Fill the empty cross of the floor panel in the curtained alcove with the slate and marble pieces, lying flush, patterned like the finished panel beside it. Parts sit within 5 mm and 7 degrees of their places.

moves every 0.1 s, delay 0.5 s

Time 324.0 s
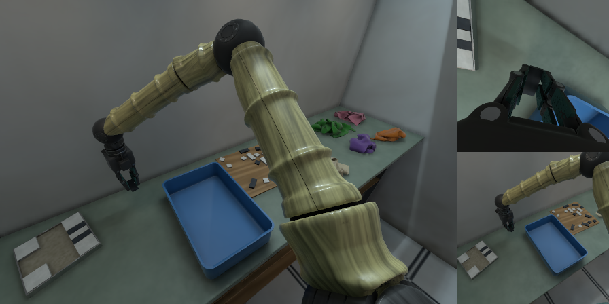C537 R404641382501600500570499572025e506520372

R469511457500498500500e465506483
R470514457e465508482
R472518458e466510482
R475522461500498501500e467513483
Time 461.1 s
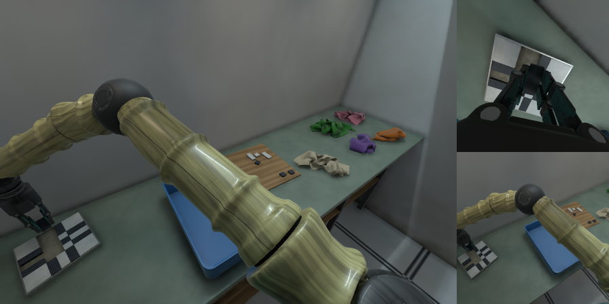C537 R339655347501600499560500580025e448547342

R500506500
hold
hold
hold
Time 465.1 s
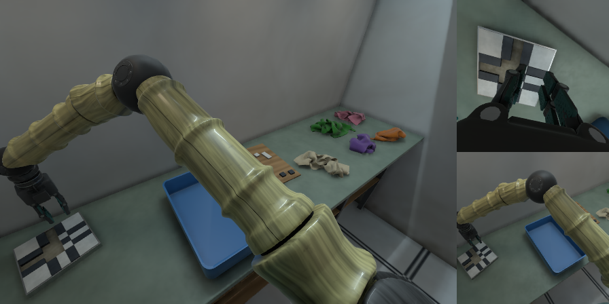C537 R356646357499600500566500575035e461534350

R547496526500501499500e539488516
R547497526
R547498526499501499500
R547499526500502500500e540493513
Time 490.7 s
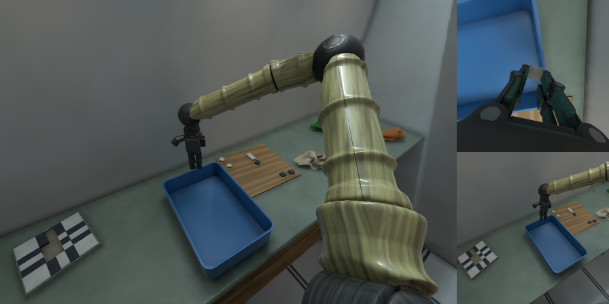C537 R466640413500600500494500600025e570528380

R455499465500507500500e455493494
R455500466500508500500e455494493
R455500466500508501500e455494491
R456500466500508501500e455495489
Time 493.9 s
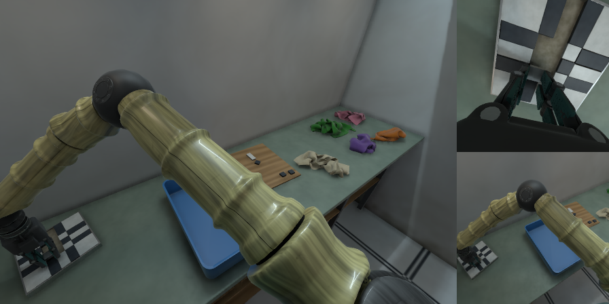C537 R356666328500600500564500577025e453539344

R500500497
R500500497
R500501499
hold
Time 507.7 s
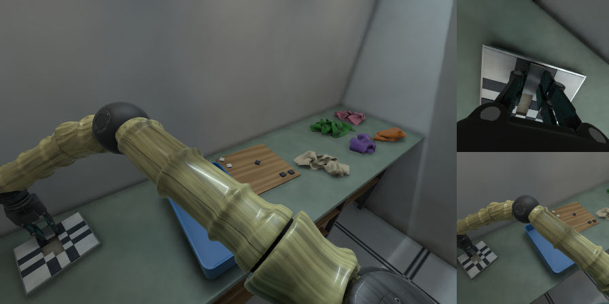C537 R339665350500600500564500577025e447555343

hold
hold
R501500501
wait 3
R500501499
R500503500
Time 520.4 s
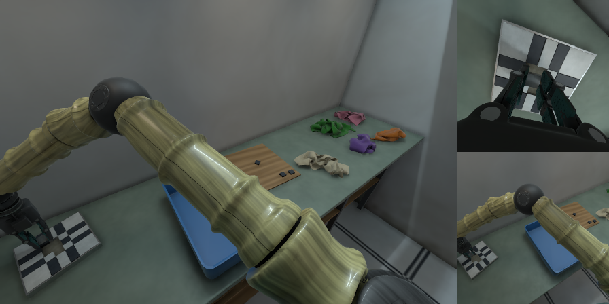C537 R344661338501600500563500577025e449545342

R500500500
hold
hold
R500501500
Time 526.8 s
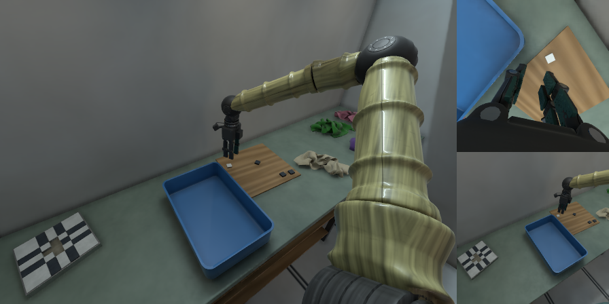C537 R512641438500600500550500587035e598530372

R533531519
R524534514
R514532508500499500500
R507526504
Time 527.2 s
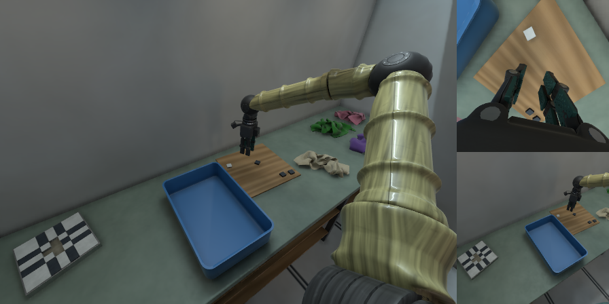C537 R532647449500600500549501587035e607538370

R502519501
R500512499
R499506499e500506502
R498502499
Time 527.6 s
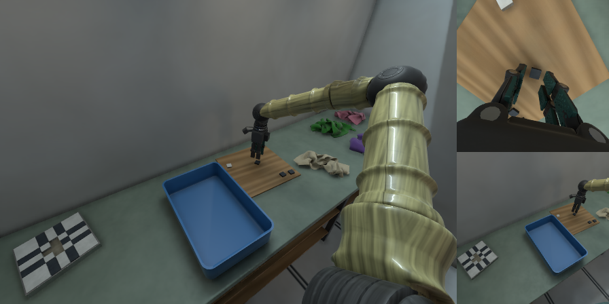C537 R542659456500600500547500588035e608544371

hold
hold
hold
R501502500
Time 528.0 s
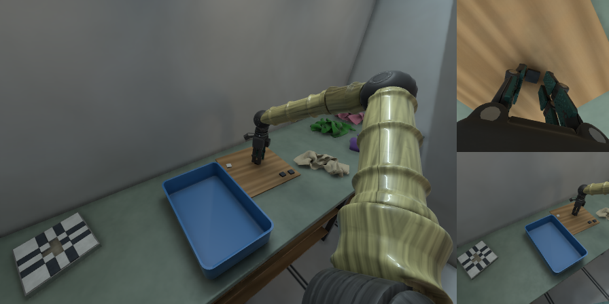C537 R544667456500600499547501588035e606547373

R500505500500499500500
R499506499
R499505499
R499503499
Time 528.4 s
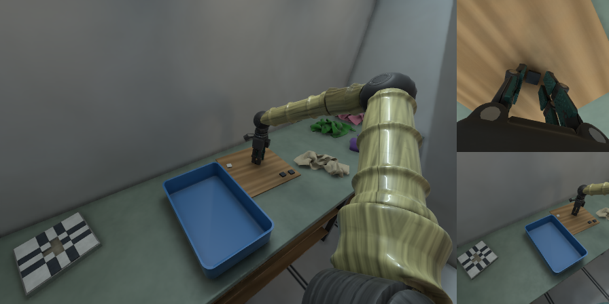C537 R544667456500600500547500588035e607548374

hold
R499500500
R499500500501500500485
hold
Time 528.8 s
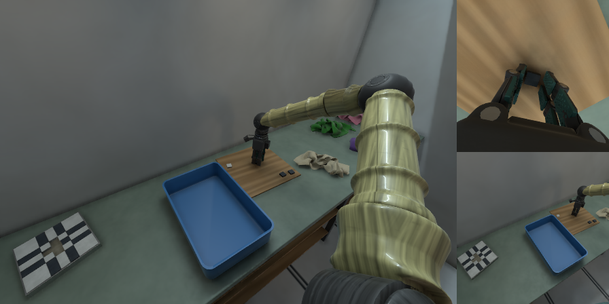C537 R544670456500600500546501589035e606549375

hold
hold
hold
R500499499500500499494
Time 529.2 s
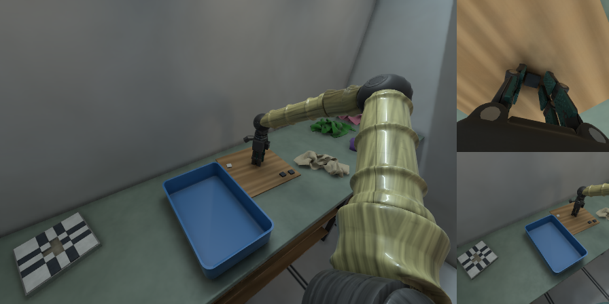C537 R544671457500600500546500589035e606549375

hold
R499499499500500500500
hold
hold
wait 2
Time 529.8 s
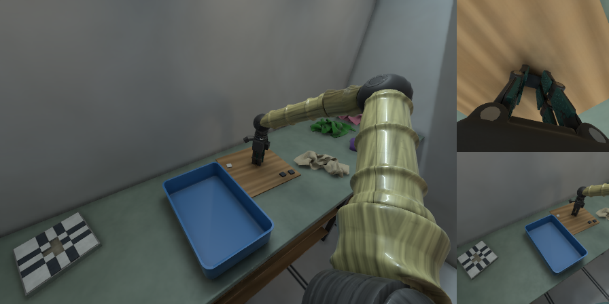C537 R544671456500600500546500589025e606549375

R499499499
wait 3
R500492499
R499485499
R497475498
R494468496500501500500e507489493
R485460491e506485492
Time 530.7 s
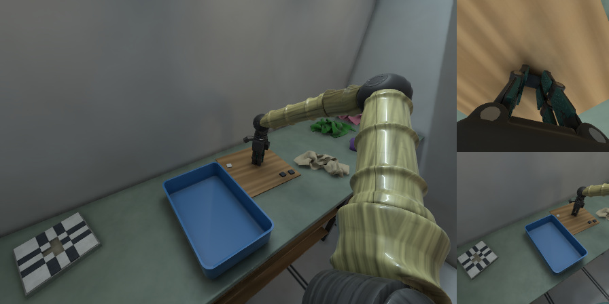C537 R544671456500600500546500589025e606549375

R475457484499501500500e501481493
R465461479499502499500e493478496
R457469476e486478499
R453477473500501500500e481480502
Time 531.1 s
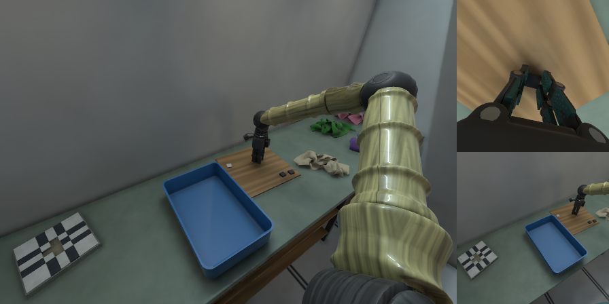C537 R543665456500600500546500589025e607546373

R452484471e479481503
R451489471499502500500e475483505
R451493472e472485507
R451496472499501501500e470486507
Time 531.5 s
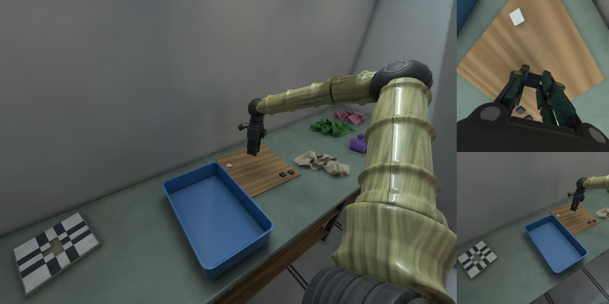C537 R531647449500600500548499588025e605536370

R450498472500501501500e468486506
R450499471500502501500e465488506
R450499471e464488506
R450499471500501501500e462488505
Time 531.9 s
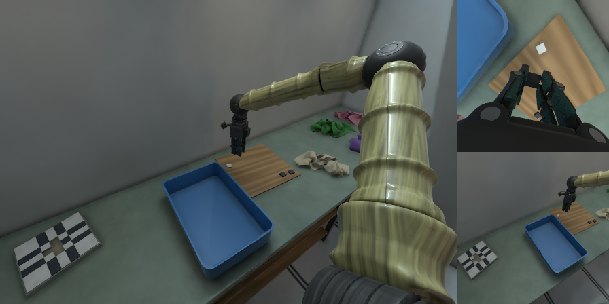C537 R510640437501600500550499587025e595528373

R450499471500501500500e460490505
R450499471500501500500e460492504
R451499471500502501500e458492502
R451500471e458492501
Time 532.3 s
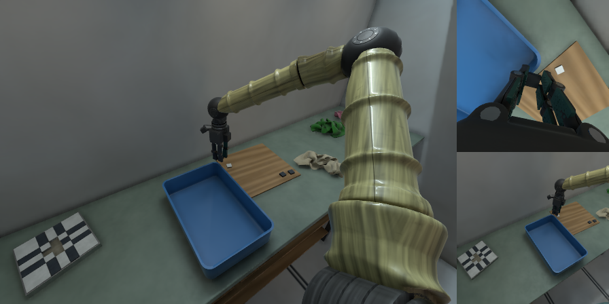C537 R489639425500600500552500585025e579522375

R450499471499501501500e457494500
R451499472499501500500e456495499
R451500471500502500500e455496497
R450499471e455496496
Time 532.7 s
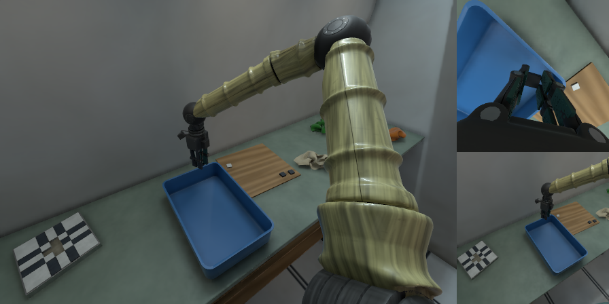C537 R468640412501600500553499585025e561518377

R451500471500501501500e456498495
R451499472500501501500e456499493
R451500472500502501500e456501492
R451500471e456502491
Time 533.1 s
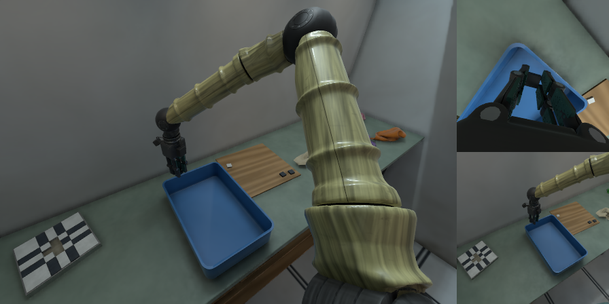C537 R449639402501600500555500584025e546516376

R451499471500501500500e456503489
R451500471500501500500e455504488
R451502472500501501500e456506487
R451502472500502501500e457507486
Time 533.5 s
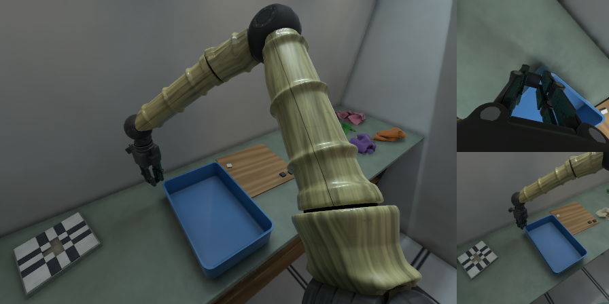C537 R428639389500600500557500582025e526514374

R451504471e457510484
R451505472500501501500e457511483
R451507471500501501500e457514482
R452509472500502501500e458516482
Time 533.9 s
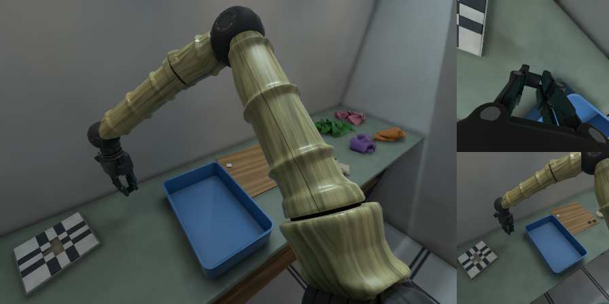C537 R404640375501600500559499581025e501516368

R453511473e458519481
R454515473500501500500e459522480
R455519474500501500500e460526479
R460524477501502501500e463528480
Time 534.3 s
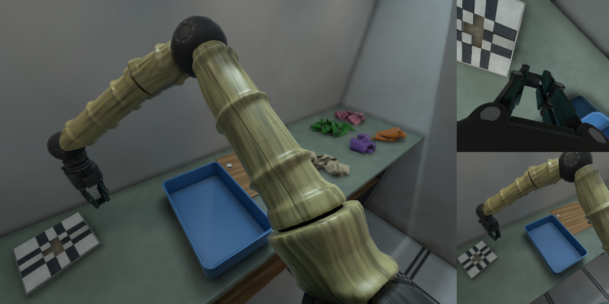C537 R382642363501600500561500580025e482522360

R466528480
R477529487
R486527492500501501500
R494522497
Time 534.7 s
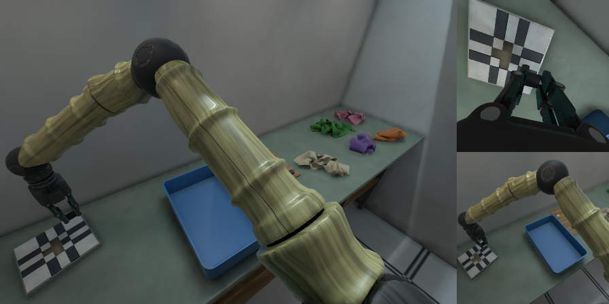C537 R362648351501600499562500578025e464532351

R498515499
R499509500
R500504500
hold
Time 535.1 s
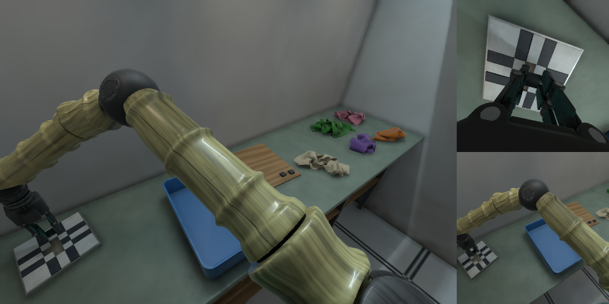C537 R349659343501600500563500577025e452543345

hold
R500500500
hold
hold
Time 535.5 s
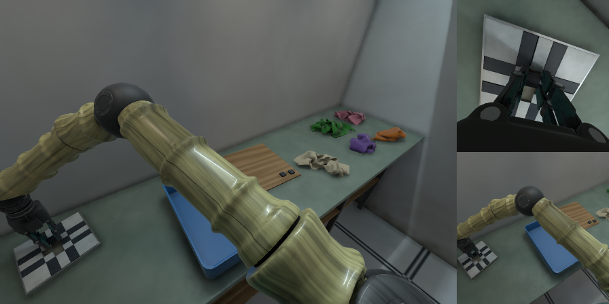C537 R347665343500600500564500577025e451546344

hold
R501500500
R501500501
hold
R500500500
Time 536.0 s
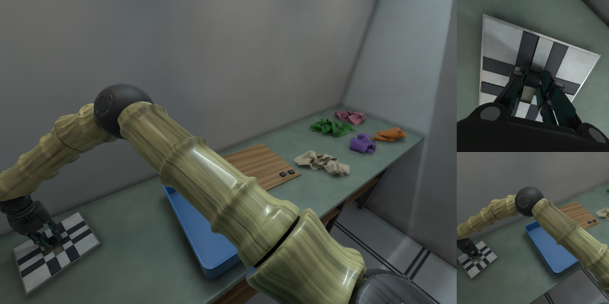C537 R347665343500600500564500577025e451546344

hold
hold
R500501500
R500503500
R500504500
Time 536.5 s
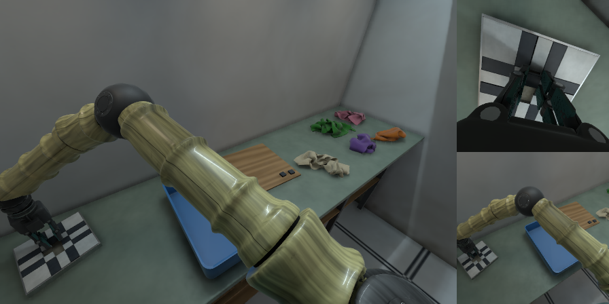C537 R347666343500600500564500577025e451546345

R500504500
Re499504502
R499501501
hold
R499501500
hold
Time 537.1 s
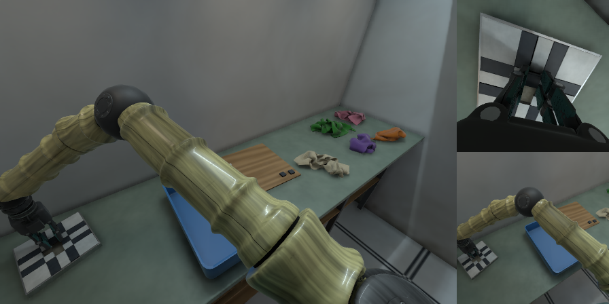C537 R347667343500600500564500577025e451547344

hold
hold
R501500500500501500510
hold
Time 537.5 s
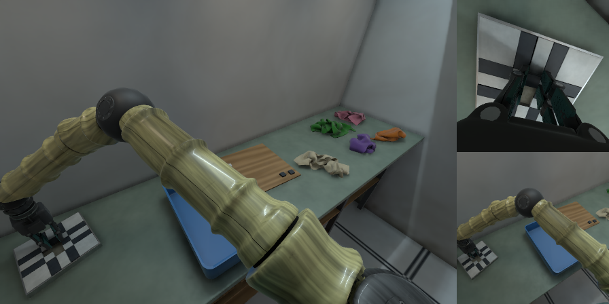C537 R347668343500600500564500577025e450548345

R500499500
R500498500
R500495500
R501491500
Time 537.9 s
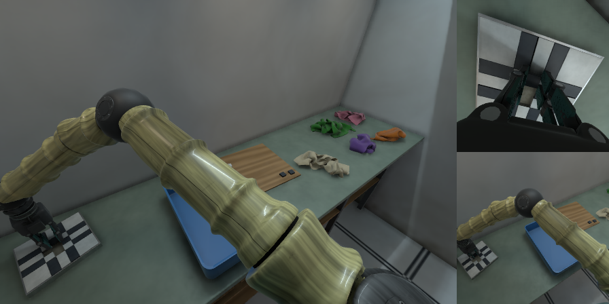C537 R347668343500600500564500576026e450548345

R502486500
R507478502
R514471505500501500500e516477508
R526467510500502500500e526470514
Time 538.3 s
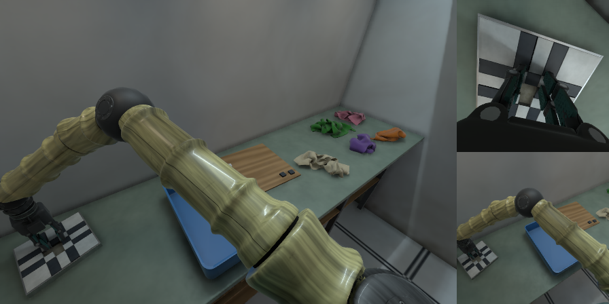C537 R347667343500600500565500576036e451547345

R537468515500502500500e534465517
R545473518500502500500e539465518
R549479519499502499500e541468518
R551484520499502499500e542473518
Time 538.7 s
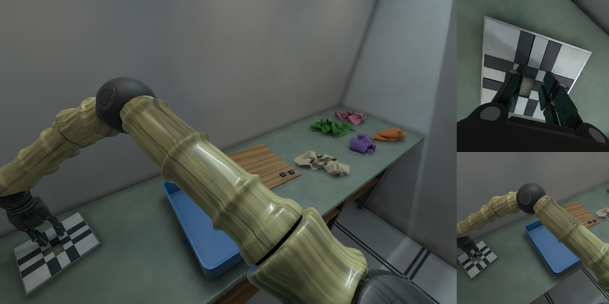C537 R350658344500600500565500576035e455540346

R551487521500502499500e543476517
R552490521500502499500e543479516
R553492521500502499500e543480515
R553495521499502499500e544483514
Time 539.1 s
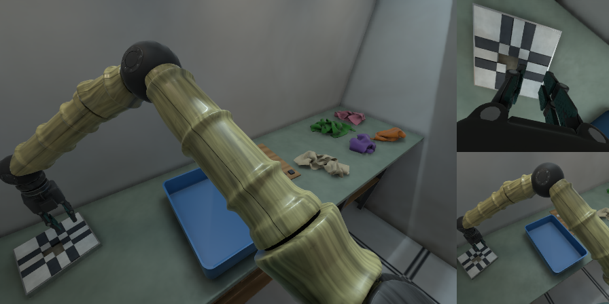C537 R368646351499600500567500574035e471525354

R553496521499502499500e544486513
R553497521500502499500e544488512
R553498521500502499500e544488510
R553499521500502499500e544490509
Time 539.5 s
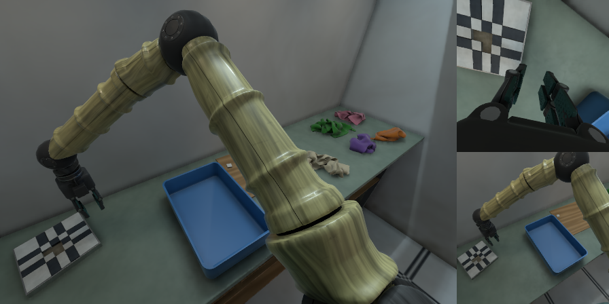C537 R391642360499600501569500572035e490515361

R553499521500503499500e545492508
R552500521e546494507
R552500520500502500500e545495506
R552500520500502499500e547496505
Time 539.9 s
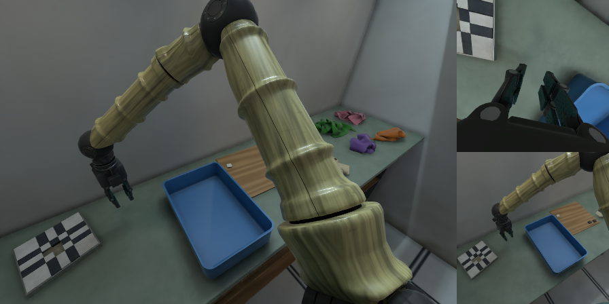C537 R411640368500600500571500570035e504510365

R552499520500502499500e546497503
R552500521500502499500e547499501
R552499521500502499500e547500500
R552500520500502499500e547502499
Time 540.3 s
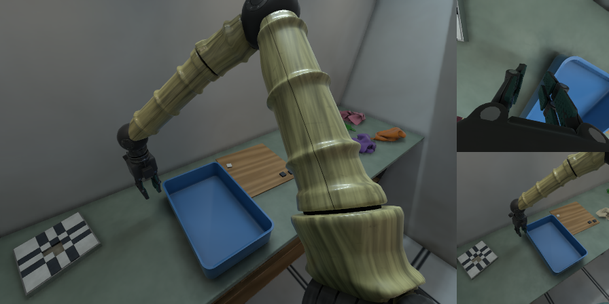C537 R437640378499600500574501567035e530506369

R552500521500502499500e548502497
R552500521500502499500e548504496
R552500521501502499500e548505494
R552500520501502500500e547506492
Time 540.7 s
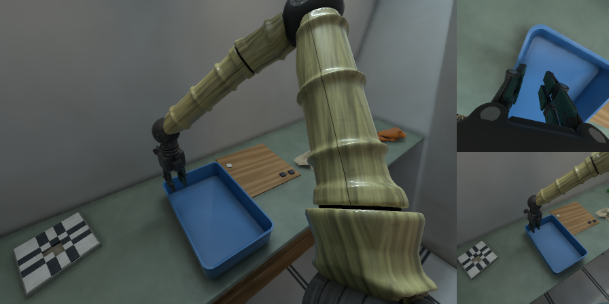C537 R459640387500600500576501565035e551505370

R552499520500502499500e547508491
R552499521500502499500e546509490
R552500522500502499500e546510488
R553501521500502499500e543512487
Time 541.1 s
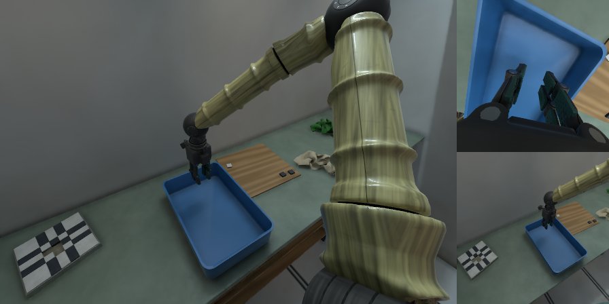C537 R482640397500600500578500563035e573508368

R552502521501502499500e541513486
R552502521501502499500e539514486
R552503521500502499500e537515486
R552505521500503499500e535516486
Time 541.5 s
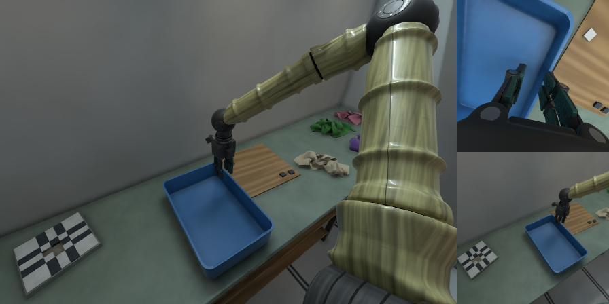C537 R502640404499600500579501561035e589511365

R552507521e531516487
R552508522501502499500e528516487
R552511521501502499500e525516488
R551515520500502499500e522516490
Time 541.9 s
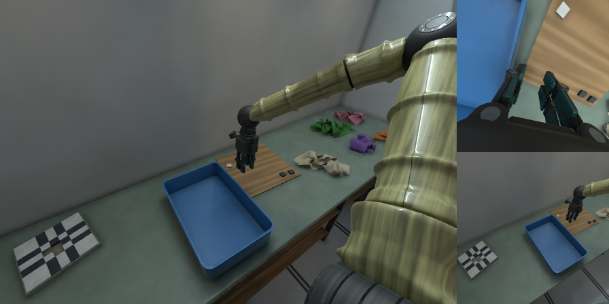C537 R528641414499600500581501558035e613519358

R548519520500502499500e509507496
R543524518501503499500e491490503
R536526516e485489507
R524526510501501498500e492503509
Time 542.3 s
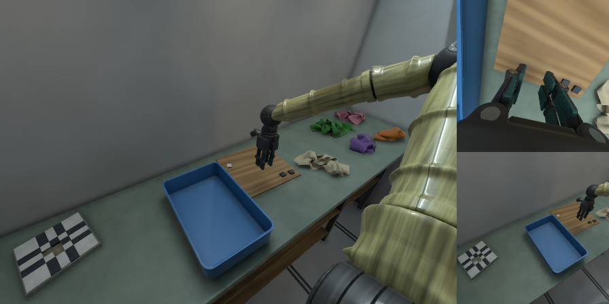C537 R547645422499600500583501556035e623525353

R514525505501501499500
R507520502501501499500
R502514500
R499508500
